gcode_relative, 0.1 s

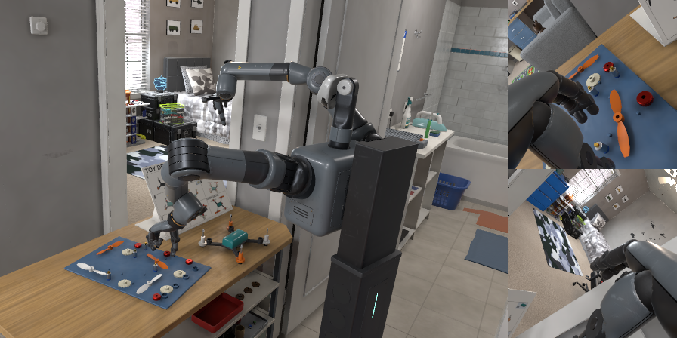R 685 -26 471, 24 -36 -90, 86 -36 37, 96, tips 17 -13 122, 29 106 123, 6 107 125, -18 107 121. L 424 381 85, 1 2 -100, -93 -36 -2, 56, tips 16 -10 123, 27 -83 124, 6 -83 125, -13 -40 67. Base. Camera -689 1024 828, 70 -64 -32, -65 -75 8

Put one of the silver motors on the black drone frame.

T2 G91 G1 X0.0 Y6.7 Z-7.1 A0.2 B0.2 C-0.3 S56.8
